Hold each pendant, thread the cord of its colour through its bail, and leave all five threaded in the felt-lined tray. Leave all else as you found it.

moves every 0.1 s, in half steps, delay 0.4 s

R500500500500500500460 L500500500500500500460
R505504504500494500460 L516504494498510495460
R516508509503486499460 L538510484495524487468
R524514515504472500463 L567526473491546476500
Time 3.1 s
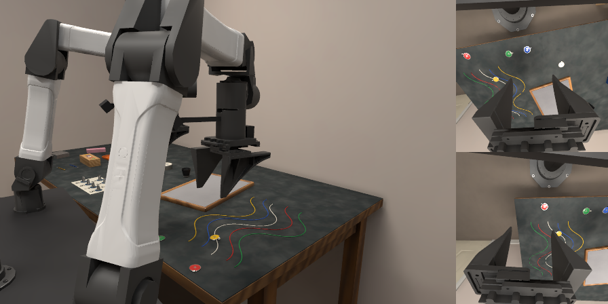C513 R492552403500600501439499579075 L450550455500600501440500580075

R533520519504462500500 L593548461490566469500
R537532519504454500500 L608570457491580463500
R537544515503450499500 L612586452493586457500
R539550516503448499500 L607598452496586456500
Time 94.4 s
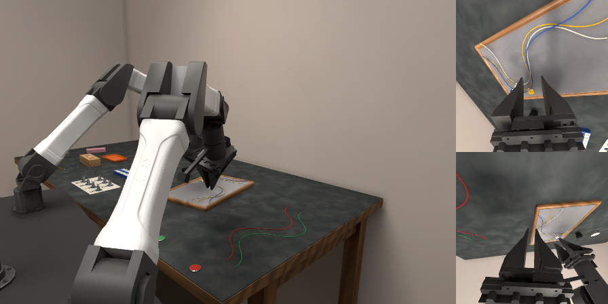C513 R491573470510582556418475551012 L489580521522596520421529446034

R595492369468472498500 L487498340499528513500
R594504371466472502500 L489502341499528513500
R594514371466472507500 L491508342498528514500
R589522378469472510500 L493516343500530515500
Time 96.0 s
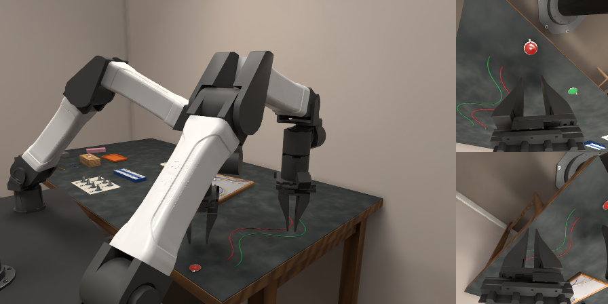C513 R535576412501600507401500516012 L486588414503600508401502510034

hold
L500506496500502500500
L497506492496504500500
L496514489494508499500
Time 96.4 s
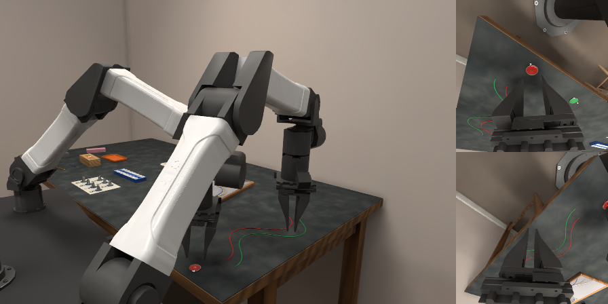C513 R535576412501600507401500516012 L486590406501600508401500515034

L492524488494510499500
L491534491497508503500
L490540493497506503500
L492540494
L489538495500504504500
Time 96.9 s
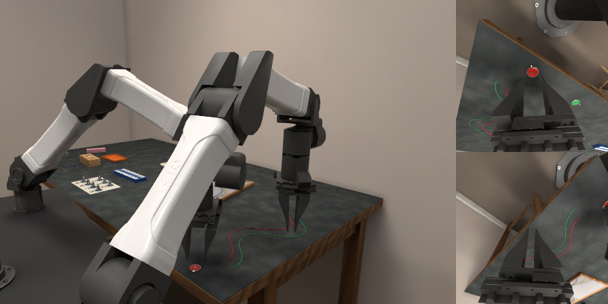C513 R535576412501600507401500516012 L486591405502600506402501518034

L491528496
L491522496
hold
hold
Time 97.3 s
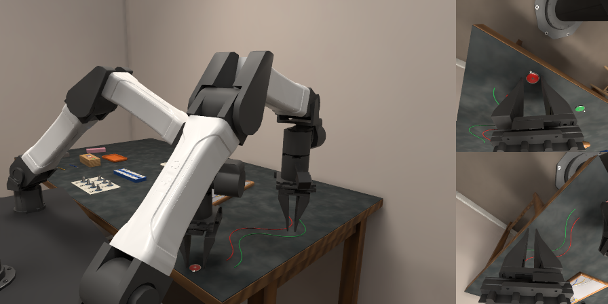C513 R535576412501600507401500516012 L486595404503600504402502520034

R500504500 L491522496500502504488
R500500500500500500500
hold
L492518499500502504500
L493494510493498506500
L498470528482492505500
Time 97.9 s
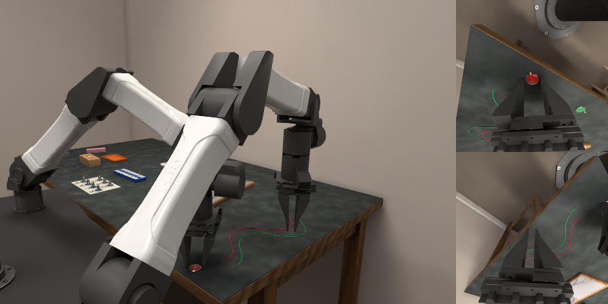C513 R535576412501600507401500516012 L486595404503600504402502520024

R489502506 L505458551463484505500
R472506514501500498500 L517450578446476502500
R438522525 L525452595435470497500
R401538538 L525460599433468492500
R375550547 L517478598430468490500
